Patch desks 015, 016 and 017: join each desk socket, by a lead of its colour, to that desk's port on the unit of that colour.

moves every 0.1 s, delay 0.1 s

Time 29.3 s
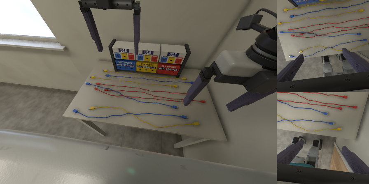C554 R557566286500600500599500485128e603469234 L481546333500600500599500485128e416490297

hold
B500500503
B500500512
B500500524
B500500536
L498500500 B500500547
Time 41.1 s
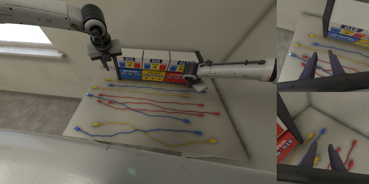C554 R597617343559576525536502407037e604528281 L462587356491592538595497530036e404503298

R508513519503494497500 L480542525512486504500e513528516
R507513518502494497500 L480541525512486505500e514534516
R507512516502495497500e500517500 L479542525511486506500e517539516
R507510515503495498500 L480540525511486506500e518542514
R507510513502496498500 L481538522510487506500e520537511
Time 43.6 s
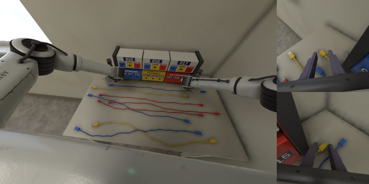C554 R610639364560568542553505415037e597547283 L441629381452568555572495569036e424538311

hold
hold
hold
hold
hold
L506505501498501498500
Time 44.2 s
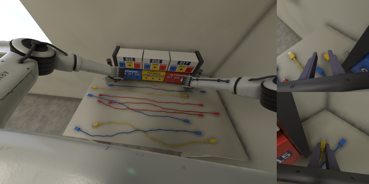C554 R610638364560568542553505415015e597547283 L441629381452568555572495569036e424538311

L511511501496502496500
L510514502496502496500
L506513503496502497500
L501511504
L498511505
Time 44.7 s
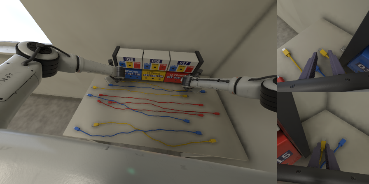C554 R610638364560568542553505415015e597547283 L445635382457574552574495568036e425540311

L496509505
L497507504
L498504502
hold
hold
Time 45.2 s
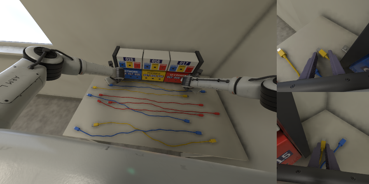C554 R610638364560568542553505415015e597547283 L444639384457574552574495567036e426544311

L500500500500500500472
hold
hold
hold
hold
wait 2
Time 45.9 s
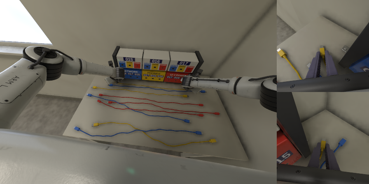C554 R610638364560568542553506415015e597547284 L444639384457574552574495567015e426543311

hold
R497490495499497499500 L504494494500503500500
R494480490499493499500 L509486489500506500500
R491471487500491500500 L513479486500508500500
R486468485500489500500 L516477484499510501500
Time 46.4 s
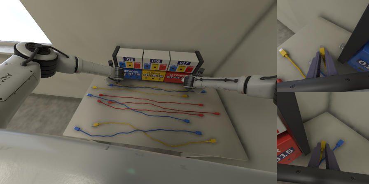C554 R608634362558568545558504418015e601543282 L446636381460574554577495564015e424540311

R475469486499487499500 L523475484499512501500
R464474488499486499500 L529473485499513501500
R455485494499486499500e497487504 L533471487500514501500
R449496498499486499500e487494511 L534471489500515501500
R446502501499485499500e485500512 L535472490499515501500
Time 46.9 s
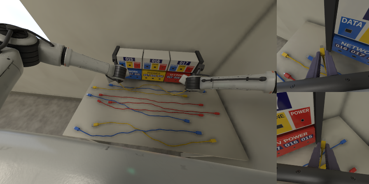C554 R589619356545568558578503437015e609531277 L462619372474574562591497541015e419529311

R445503501499484499500e484502512 L537471489499515500500
R445504501499484500500e481503513 L537471489500515500500e507479499
R445504502500485500500e479503513 L536471489500514501500
R445504502500485500500e478502513 L535472489500514501500
R448504503500484499500 L535473489500514501500
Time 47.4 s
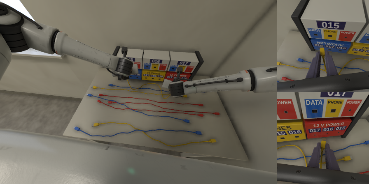C554 R558622356527568568593501462015e598533285 L482604366492574567599498514015e422518310

R457506509500485499500 L532475490500514501500
R468507515500487500500 L529476491499512501500
R481509517499488501500e493502503 L524481493499510500500
R491508516500491500500 L520485494500508500500
R497504510500495500500 L512491497501505500500
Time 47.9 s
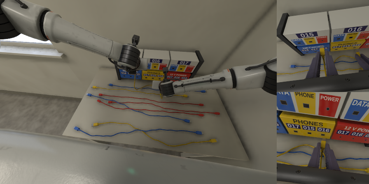C554 R540625363510568572599500487015e590535289 L497590361506574567600500491015e425509308

L503497499
hold
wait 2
R500500500
R500500502
R502501506501500500500
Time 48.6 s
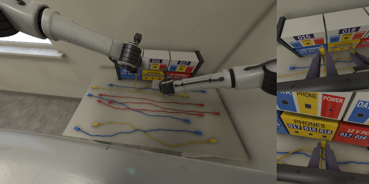C554 R540625364508568572599500490015e589535289 L499589360508574567599500488015e426508308

R502502508
R502501507
R501500506
R501500507
R501500509
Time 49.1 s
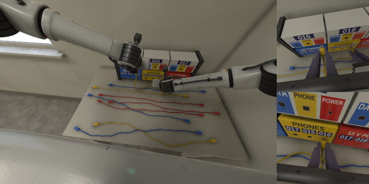C554 R541626368508568573599500490015e589536289 L499589360508574567599500488015e426508308

R502500512
R502500515
R502500514
R503499519e494499502
R503500524
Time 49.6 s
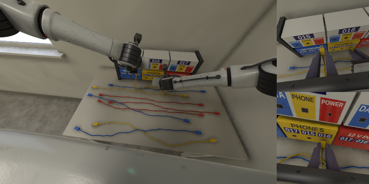C554 R541626370508569572599500489015e588536290 L499589360508574567599500488015e426508309

R503499524 L500502502499500500500
hold
R503499518
R502499510
R501499506
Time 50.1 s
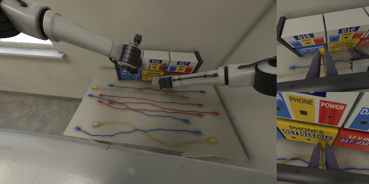C554 R541627372508571570599500489015e587536291 L499590360508574567599500488015e426509309

hold
R500499506
hold
hold
R500501501500500500500
hold
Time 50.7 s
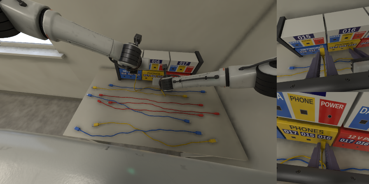C554 R541627371508569572599500489015e587537290 L499590360508574567599500488015e426509309

hold
hold
R500500500
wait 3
R500500500500500500512
hold
hold
